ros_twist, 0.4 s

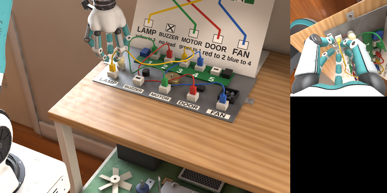R 612 76 905, 0 0 -100, 24 -97 0, 41, tips 0 -33 147, 19 -6 147, 15 21 146, -15 21 147, -19 -6 147. Base. Camera -264 -532 1583, 68 39 -62, 47 -88 -4

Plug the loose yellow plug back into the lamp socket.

twist: {linear: {x: 0.000, y: -0.001, z: 0.002}, angular: {x: 0.00, y: 0.00, z: -0.30}}
gripper: {position: 0.041}
thumb: {thumb_x: 0.000, thumb_y: 0.000, thumb_z: 0.000}
index: {index_x: 0.000, index_y: 0.000, index_z: 0.000}
middle: {middle_x: 0.000, middle_y: 0.000, middle_z: 0.000}
ring: {ring_x: 0.000, ring_y: 0.000, ring_z: 0.000}
little: {little_x: 0.000, little_y: 0.000, little_z: 0.000}
cmd_vel: {linear: {x: 0.000, y: 0.000}, angular: {z: 0.000}}
